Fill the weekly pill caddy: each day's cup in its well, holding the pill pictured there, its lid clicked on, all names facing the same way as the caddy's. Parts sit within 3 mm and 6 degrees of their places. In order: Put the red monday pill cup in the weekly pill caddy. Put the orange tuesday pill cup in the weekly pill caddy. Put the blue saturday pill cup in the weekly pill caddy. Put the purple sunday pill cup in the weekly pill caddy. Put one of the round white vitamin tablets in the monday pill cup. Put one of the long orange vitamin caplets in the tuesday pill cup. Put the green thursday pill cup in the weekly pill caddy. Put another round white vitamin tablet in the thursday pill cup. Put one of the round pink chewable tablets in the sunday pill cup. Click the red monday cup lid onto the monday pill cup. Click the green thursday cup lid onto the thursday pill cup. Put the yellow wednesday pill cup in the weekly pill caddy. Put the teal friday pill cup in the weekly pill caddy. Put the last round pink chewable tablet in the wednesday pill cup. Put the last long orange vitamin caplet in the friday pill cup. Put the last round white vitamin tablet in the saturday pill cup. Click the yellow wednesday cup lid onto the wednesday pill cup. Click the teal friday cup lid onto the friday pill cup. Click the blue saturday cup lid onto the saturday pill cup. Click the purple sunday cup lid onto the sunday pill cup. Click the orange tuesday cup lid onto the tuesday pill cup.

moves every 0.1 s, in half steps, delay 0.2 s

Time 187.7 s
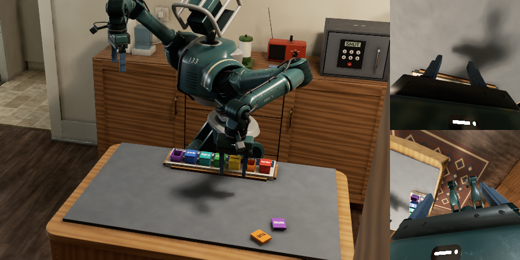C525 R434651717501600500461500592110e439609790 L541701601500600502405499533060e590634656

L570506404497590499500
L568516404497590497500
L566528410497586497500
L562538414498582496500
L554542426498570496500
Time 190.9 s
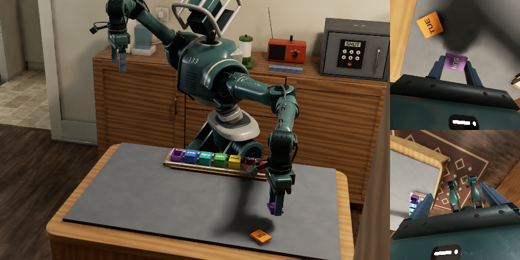C525 R434651716501600500461500592110e439609790 L563703570502600500477500597047e582646644

L421486591501416502500
L419498592502416504500
L419502592502414504500
L419502592502414504500
L419502592501414502500
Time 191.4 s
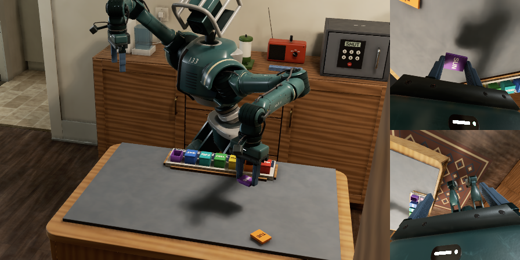C525 R434651716501600500461500592110e439610790 L543698594501600500416501554047e589637654

L417502593503414501500
L419502592503414503500
L419504592502412504500
L420502590501414502500
L417502593501414502500
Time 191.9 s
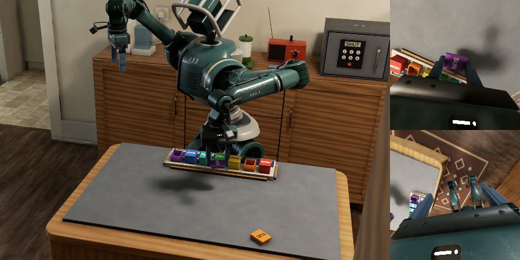C525 R434651716501600500461500592110e439609790 L521698619501600500403501477047e587632654

L419506592503416501500
L425510585503420503500
L446512562502440504500
L466512538501464502500
L478510524503476501500
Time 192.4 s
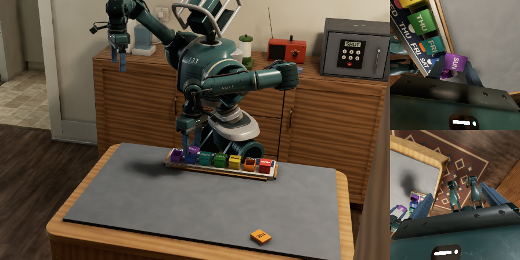C525 R434651716501600500461500592110e439609790 L501699643500600500445500416047e575633644

L481512521503478501500
L482512520501480502500e479496491
L484510520500480500500e465420521
L481514523500480500500e432348554
L475518528500480500500e399338575
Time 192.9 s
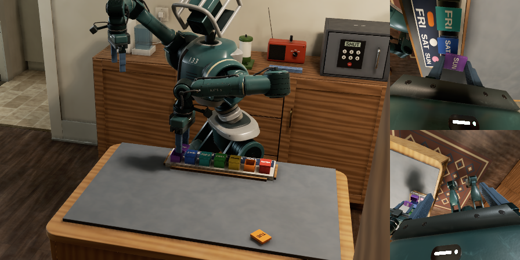C525 R434651716501600500461500592110e439610790 L495702650499600500466500406047e568629642

L477518523501482502500e405384568
L489510509e452452535
L497502499501498502500
hold
L500500500
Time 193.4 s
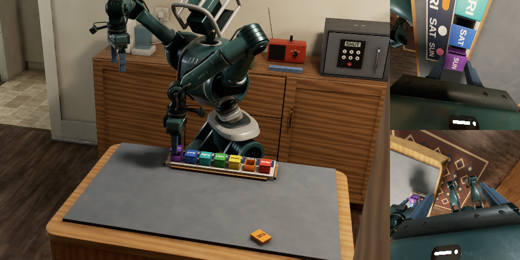C525 R434651717501600500461500592110e439609790 L491706655500600500479500402047e550604655

hold
L502502499499500498500
L502506499
L502510499
L500514500
